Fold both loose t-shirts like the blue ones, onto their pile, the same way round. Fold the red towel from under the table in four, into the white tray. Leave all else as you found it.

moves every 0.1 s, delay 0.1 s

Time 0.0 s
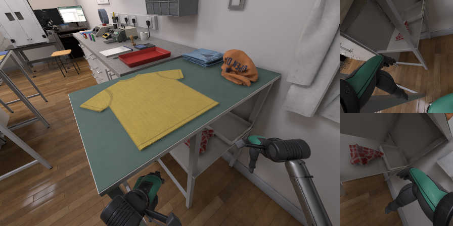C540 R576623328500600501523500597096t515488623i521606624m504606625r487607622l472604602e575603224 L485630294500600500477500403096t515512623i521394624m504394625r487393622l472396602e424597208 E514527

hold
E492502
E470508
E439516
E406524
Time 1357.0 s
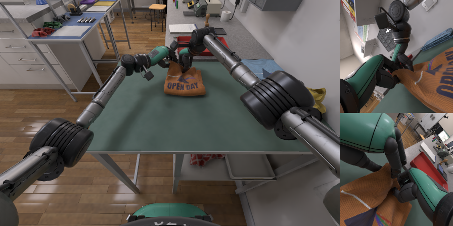C551 R521598402500600498468502595000t516543619i521556623m504561623r487561622l472563610e557550301 L507587399556571544445571456003t515462624i522443625m505445626r487448623l472448609e441573290 E500545

R501502498500503500500t502514494i499490497m500495499r500496500l500496500e506501500
R502502499499503499500t502515494i500488496m500494499r500496500l500496500e504498499
R501502499499503499500
R501502499499503500500t502516493i499487496m500493498r500497500l501497500
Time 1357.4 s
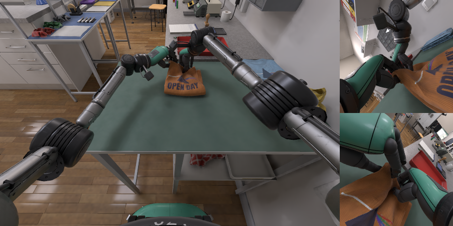C551 R521597402501600497471503596000t517544620i521557624m504559624r487557622l472559610e559550301 L507587399556570544445571456003t515462624i522443625m505445626r487448623l472448609e441573290 E500545

Rt502517492i498486495
R501503500500502500500t502518492m500493498r500498500l500498500
R501503500500503499500i499485495m501493498r500498500
Rt503519491i500485494l500498500
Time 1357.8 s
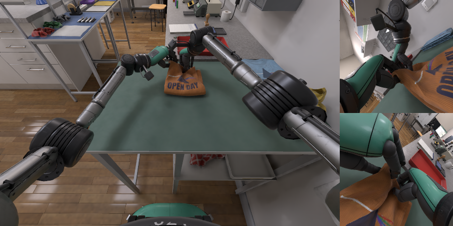C551 R521597402500600497474503597000t516543621i520556624m504558624r487554622l472556610e559550301 L507587399556570544445571456003t515462624i522443625m505445626r487448623l472448609e441573290 E500545

R502503500499501500500t503520491i500484494m501492497r500498500
Rm500492497r500498500l500498500
R501503499
Rt503521490i500483493m500491497
Rr500499500l500499499
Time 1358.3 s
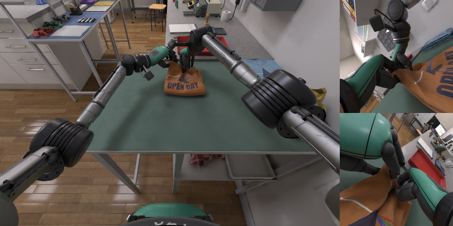C551 R521597402500600497476503597000t515543621i519556625m504557625r487551622l472553609e558549301 L507587399556570544445571456003t515462624i522443625m505445626r487448623l472448609e442573290 E500545

Rt503522490
Rr500499500l500499500
Ri501482493m501491496r500499500
Rr500498500l500499500
Rt503523489
Rm500490496
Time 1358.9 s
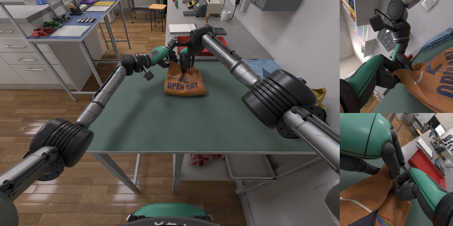C551 R521597402500600497476503597000t517543622i522556626m504557625r487550622l472552609e558549301 L507587399556571544445571456003t515462624i522443625m505445626r487448623l472448609e441573290 E500545

Ri497482492
Rl500499500
Ri498481492
hold
R501502499500500500500
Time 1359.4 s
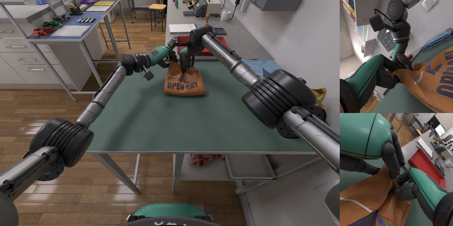C551 R521597402500600497476503597000t517543622i523555626m504557626r487549622l472551609e558549301 L507587399556570544445571456003t515462624i522443625m505445626r487448623l472448609e442573290 E500545

R500496498502500500500t501524488m501489495r500499500
R500491497503500501500
R501488497504500501500
R501486497504500501500
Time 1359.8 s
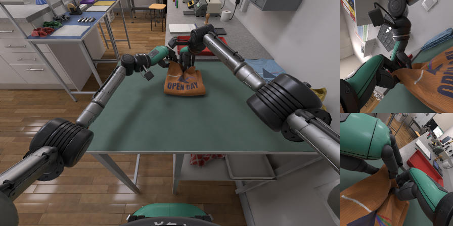C551 R521594401500600500476500597000t518543622i526553625m504556626r487548622l472551609e561551301 L507587399556570544445571456003t516462624i522443625m505445626r487448623l472448609e441573289 E500545

R500486497503500501500
R500488498503500501500
R500494498
R500498499l500499500
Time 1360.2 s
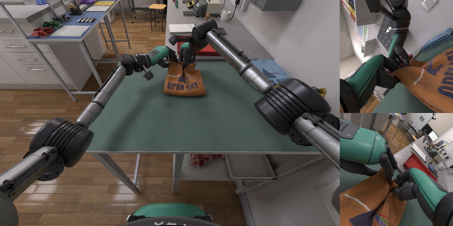C551 R521589400498600505476495597000t518544622i526553625m504555625r487548622l472551609e566553300 L507586399556570544445571456003t516462624i522443625m505445626r487448623l472448609e441573290 E500545

hold
hold
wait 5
L499499499t502477490i499513495m500507496r500500499l500499500
L498499499t501491496i499503498m499499498r500493500l500493500
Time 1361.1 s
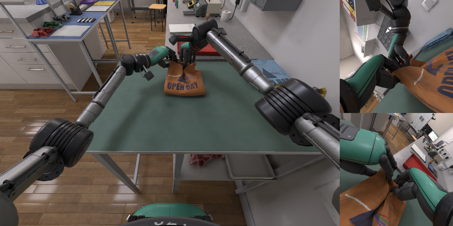C551 R521589400498600505476495597000t518544622i526553625m504555625r487548622l472550609e567553300 L507587399556570544445571456003t516462624i522443625m505445626r487448623l472448609e441573290 E500545

Lt500508500i499492500m499489500r501488500l500484500
Lt499514501i499488500m500488500r501485499l500487500
Lt500516501i500488500m500488500l499489500
Lt500509501i500494500m500494500r500493499l500494500
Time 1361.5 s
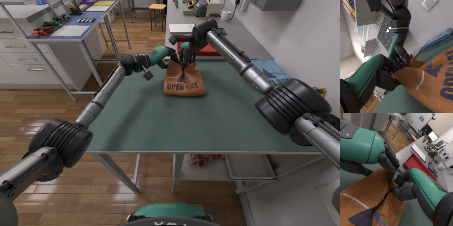C551 R521589400498600505476495597000t518544622i526553625m504555625r487548622l472550609e567553300 L506586399556571544445571456026t515474624i521432625m504432625r488433622l472432609e441573289 E500545

Lt500503500m500498500
Lt500499500r500499500l501498500
Li500501500
hold
L500499499
hold
L500500499
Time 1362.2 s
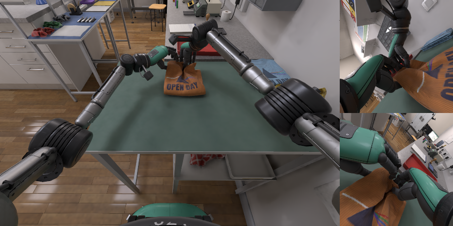C551 R521589400498600505476495597000t518544622i526553625m504555625r487548622l472550609e567553300 L506586399556570544445571456030t515476624i521431625m504430625r488430621l473428609e441573289 E500545

hold
R500497499 L496500498
R500494497501500500500 L489499496
R500492496502500500500 L484499493
R499492496503500501500 L482498492
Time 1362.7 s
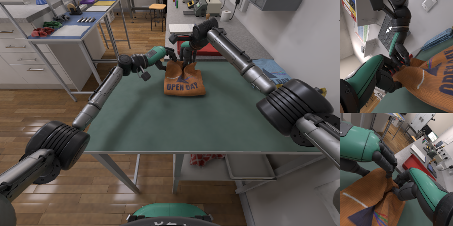C551 R521588400498600506476494597000t518544622i526553625m504555625r487548622l472550609e568553299 L503586397556571544445571456030t515476624i521431625m504430625r488430621l473428609e439574288 E500545

R500491496 L483498493
R500491497502500501500 L483499493
R500491497502501500500 L483499493
R501491496502500500500 L484499492
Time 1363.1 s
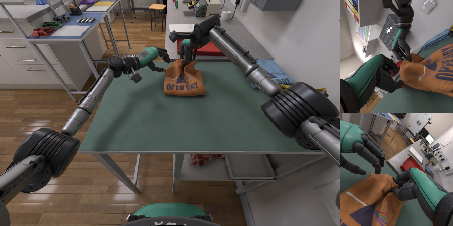C551 R521584398497599510476490597000t517544622i526553625m504555625r487548622l472550609e571555298 L495586394556571544445571456030t515476624i521431625m504430625r488430621l473428609e431577284 E500545

R500491495502500501500 L484498492
R500491495502500501500 L484498491
R500491496502500501500 L484498491
R500491496502500501500 L483499491
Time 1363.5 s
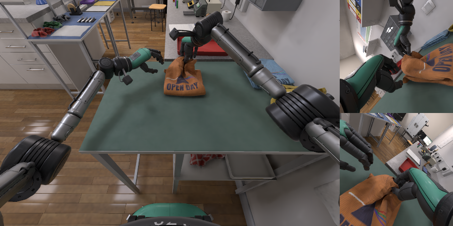C551 R521580397497599513476487596000t517544622i526553625m504555625r487548622l472550609e574556298 L488585390556570544445571456030t515476624i521431625m504430625r488430621l473428609e427579281 E500545

R500493497502500500500 L487499493
hold
hold
hold
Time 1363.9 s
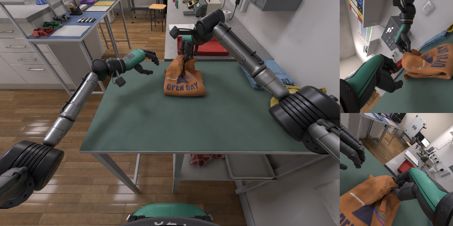C551 R521578396496599515476485596000t517544622i526553625m504555625r487548622l472550609e575556297 L484585388556570544445571456030t515476624i521431625m504430625r488430621l473428609e424580279 E500545

L500500500
R500499499
R500501500501500500500
R500506503502500501500
R499511505503500501500
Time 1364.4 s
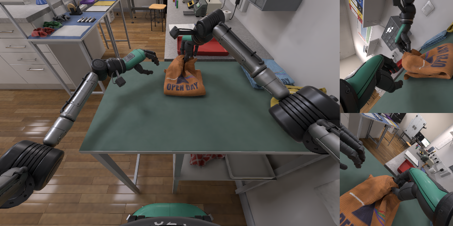C551 R521579396496599516476484596000t517544622i526553625m504555625r487548622l472550609e576557297 L484585388556570544445571456030t515476624i521431625m504430625r488430621l473428609e424580279 E500545

R499513506504500501500
R499513506504500501500
R499512506504500501500
R499512505504500501500
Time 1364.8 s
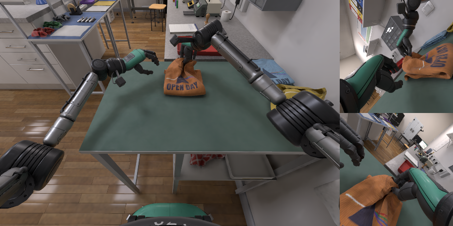C551 R521583399495598520476479595000t517544622i526553625m504555625r487548622l472550609e575559296 L484585388556571544445571456030t515476624i521431625m504430625r488430621l473428609e424580278 E500545

R500513504504500501500
R500513503503500501500
R500513503503500501500
R499512503503500501500
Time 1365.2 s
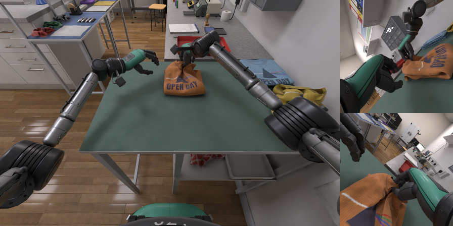C551 R521589401493597525477474594000t517544622i526553625m504555625r487548622l472550609e575562295 L484585388556570544445571456030t515476624i521431625m504430625r488430621l473428609e424580278 E500545

R499512503503500500500
R499511502503500500500
R499506501
hold
